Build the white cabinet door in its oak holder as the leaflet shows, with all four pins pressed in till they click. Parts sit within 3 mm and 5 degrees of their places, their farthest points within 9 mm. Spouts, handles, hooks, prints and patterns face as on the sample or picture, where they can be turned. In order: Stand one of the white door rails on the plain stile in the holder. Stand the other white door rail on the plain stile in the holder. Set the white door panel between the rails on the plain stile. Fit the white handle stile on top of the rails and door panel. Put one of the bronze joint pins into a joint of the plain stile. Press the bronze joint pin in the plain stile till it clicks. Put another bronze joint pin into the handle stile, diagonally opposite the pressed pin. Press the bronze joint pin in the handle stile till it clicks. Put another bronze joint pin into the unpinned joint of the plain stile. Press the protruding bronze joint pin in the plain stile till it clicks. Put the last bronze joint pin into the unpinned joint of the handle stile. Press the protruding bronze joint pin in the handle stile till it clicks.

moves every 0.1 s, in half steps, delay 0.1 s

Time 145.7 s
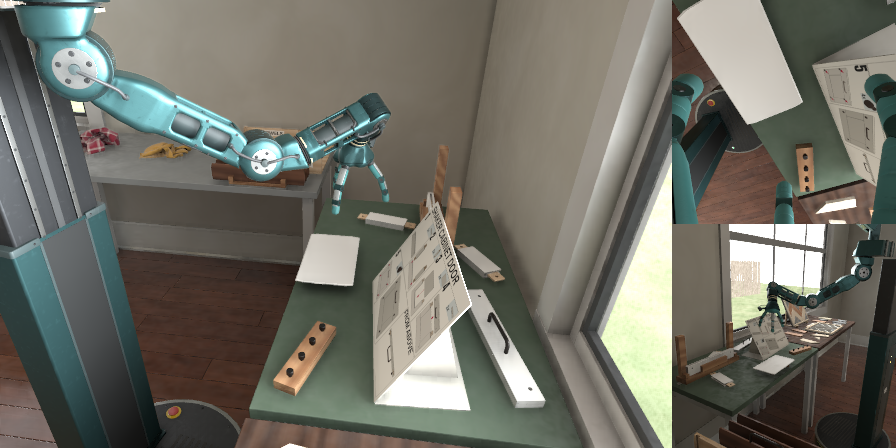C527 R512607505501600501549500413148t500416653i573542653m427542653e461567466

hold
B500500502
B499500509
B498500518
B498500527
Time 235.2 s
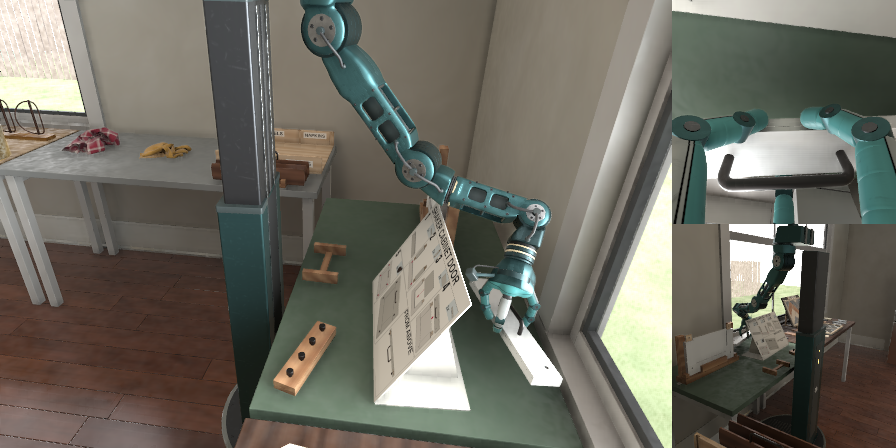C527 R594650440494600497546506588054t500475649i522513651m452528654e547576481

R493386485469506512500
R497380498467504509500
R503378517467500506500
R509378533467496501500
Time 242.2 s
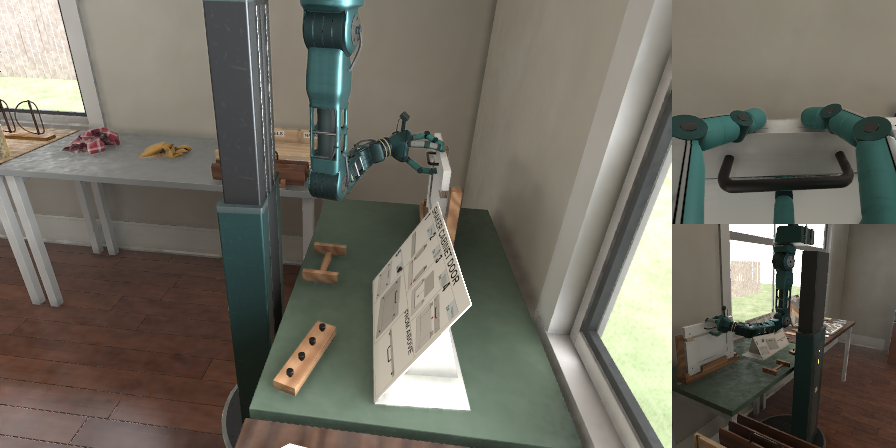C527 R578596567598505481481548415059t500473649i524514651m450529654e496595501

R496502499502500518500t500473502i522512501m483510498
R498502499504500522500t500476502i521512501m478513496
R498502499503500524500t500487501m477513495
R498500499503500524500i507504500m495503498
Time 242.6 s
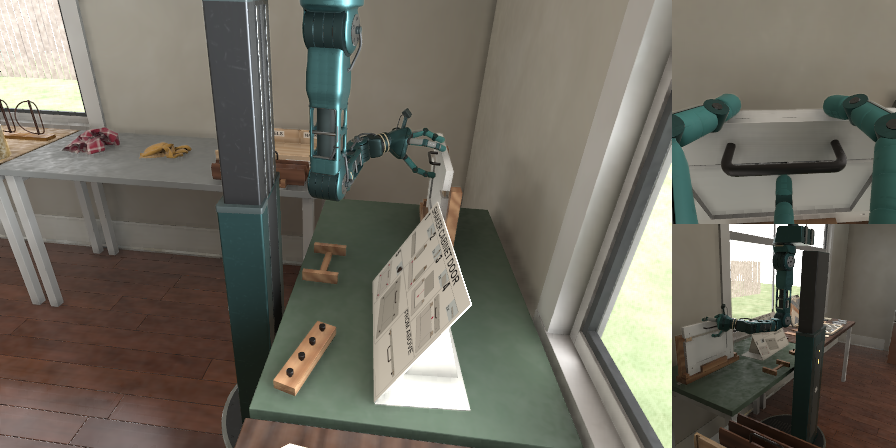C527 R578597567597518481475547415105t500447652i544525652m433539652e496595500

R500500497503500524500m505497501
R500500497504500522500m509495501
R498500499502500521500t500499500m507496501
R500500500501500513500m505497500
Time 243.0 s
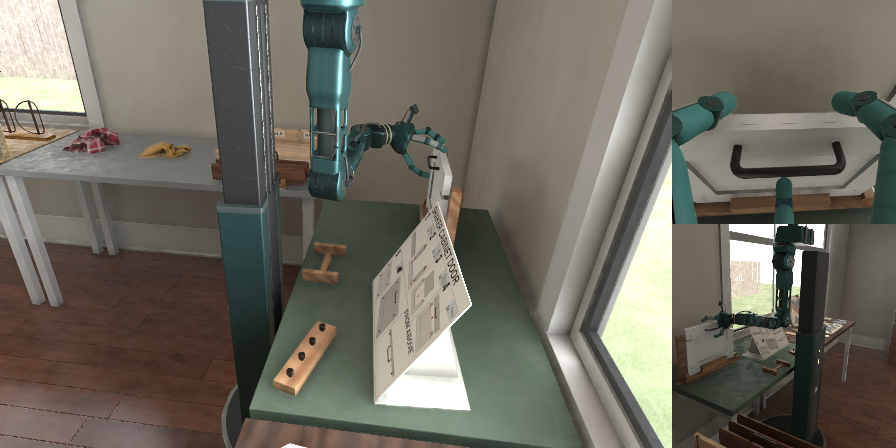C527 R577597566592535482467544416107t500445652i548528652m435537652e496595500

Rm504498500
R500500500m504498500
Rm504498500
Rm504497500
Rm504497500
Rm504497500
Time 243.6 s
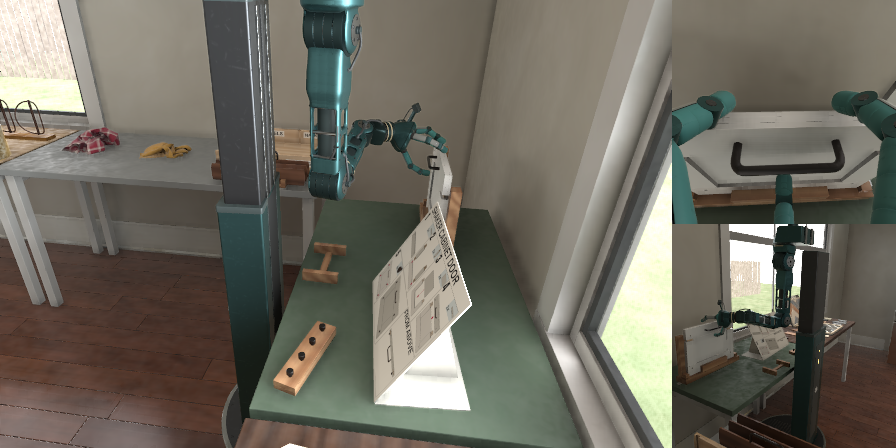C527 R577597567591539482465543417102t500444652i548528652m443533652e497595501

Rm504498500
Rm504498500
Rm504498500
R500504500m504497500
R500512500
R500516500
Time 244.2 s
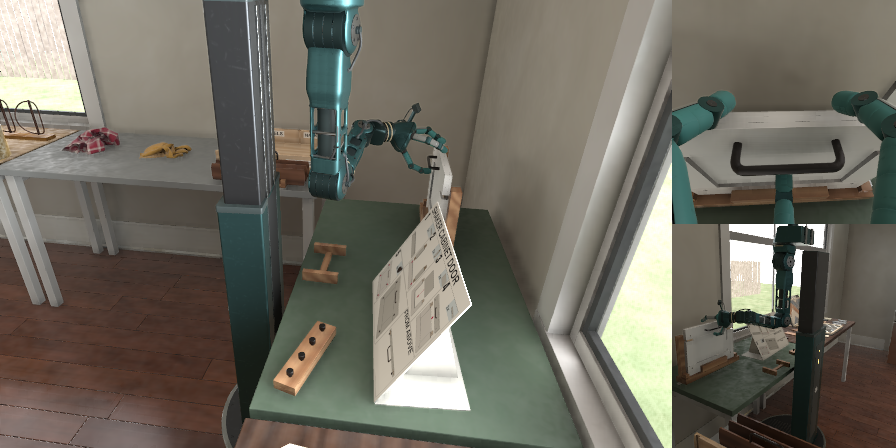C527 R577598567591538482465543416097t500444652i548528652m450529652e496595501

R500516500
R500516500
R500516500
R501516498
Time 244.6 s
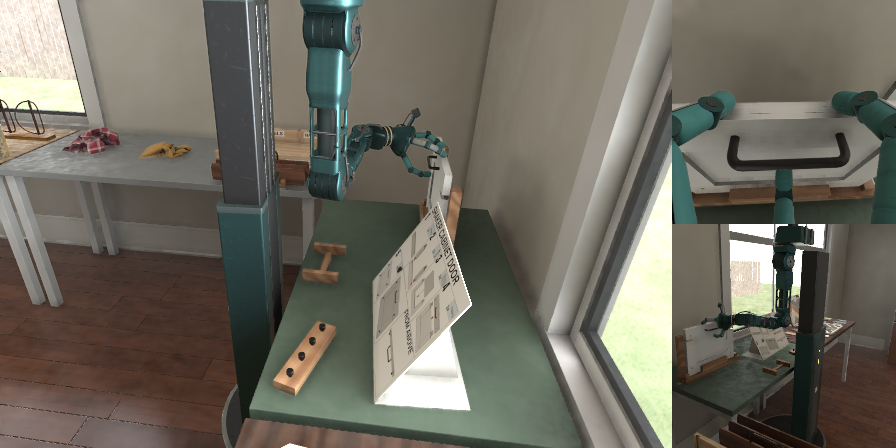C527 R577601567591538482466543417096t500444652i548528652m451528652e496595500

R501520498
R500522500
R500520500t500502501m501500501
R500520500
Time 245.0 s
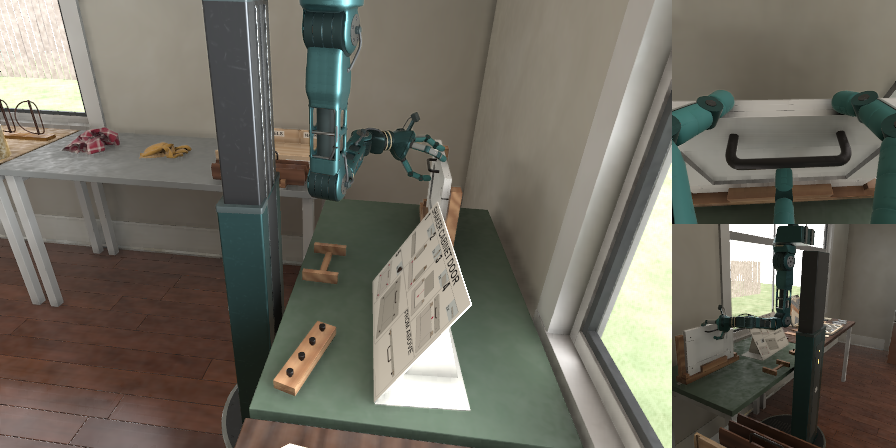C527 R577604566591538482466544417097t500443652i548528652m451528652e496595500

R500524500
R502530501i498499500m503499500
R503534500498500506500t500508500i492496500m507496500
R502536497t500512500i486492500m512493499
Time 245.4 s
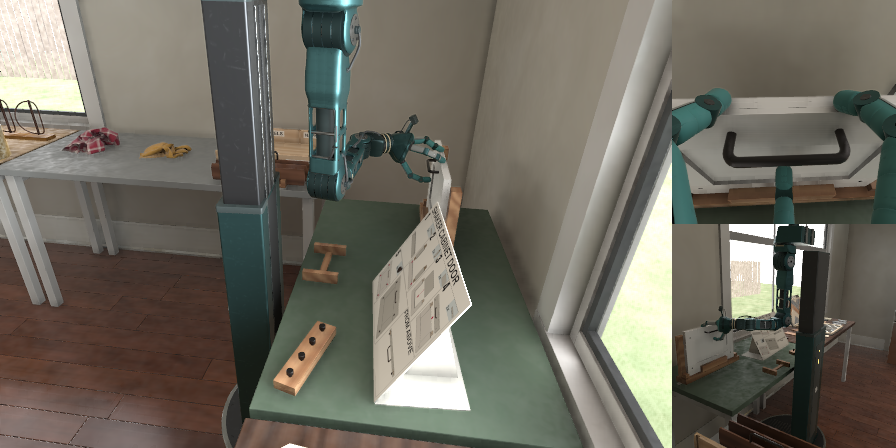C527 R577605567592536483467545417099t500440653i550529652m452528653e496595500

Rt500513500i485491500m512493499
R504524498t500512500i488493500m505497500
R504510498t500510499i491495500m497501500
R504496498t500508500i494496500m494504501
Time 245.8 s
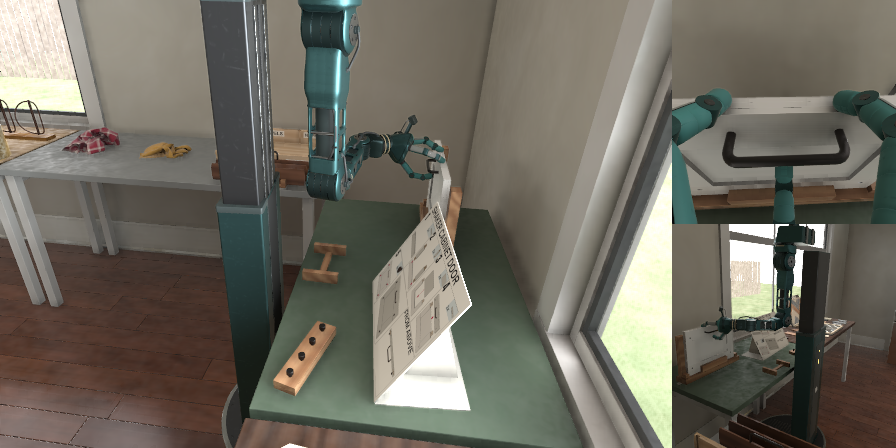C527 R577605567592535483467545417089t500440653i549528652m464521652e496595500

R504484498t500506500i496498500m493504500
R491480499t500504500i499500500m495503500
R474480501t500502500
R453488504t500497500i504502500m495503500
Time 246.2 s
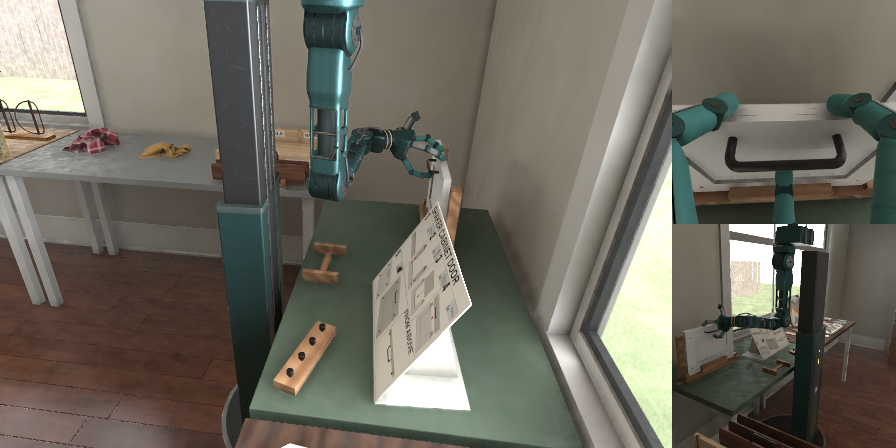C527 R577603567591539483465543417087t500447652i544525652m457525652e496595500

R439496506i504502500
R451500507
hold
hold
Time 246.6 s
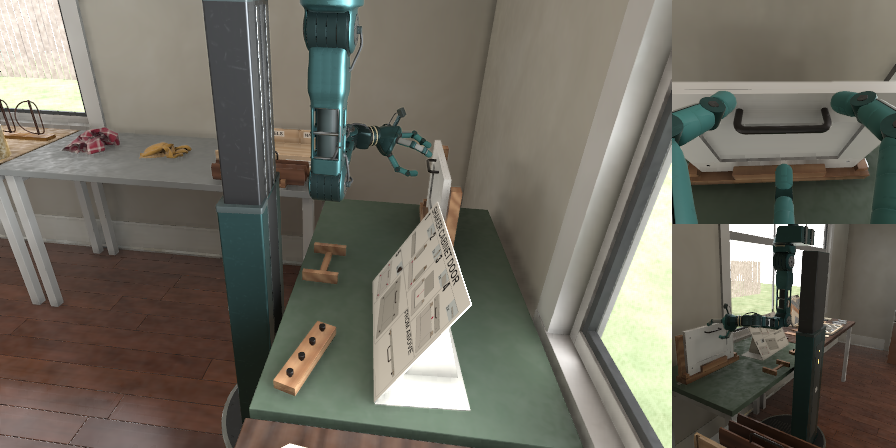C527 R566601568591539483466543417094t500444652i548528652m452528652e496595499

hold
R487500501t500501500i499499500m501499500
R473500503t500507500i494497500m506497500
R462498505502502501500t500512500i489494500m511494500
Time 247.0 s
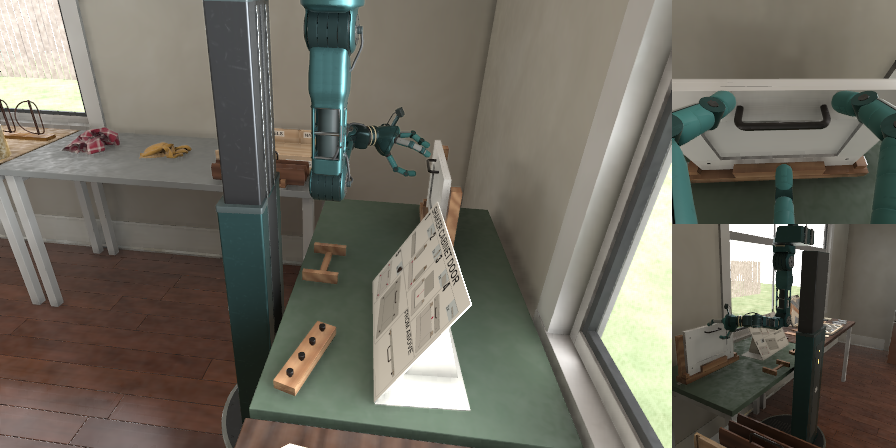C527 R565601568590539483465543417095t500444652i548528652m452528652e496595499

R459494503505504503500t500512500i489494500m510494500
R475486497510510507500t500512500i490494500m510494500
R497478490516514509500t500512500i490494500m510494500
R520470482522520513500t500512500i490494500m510494500
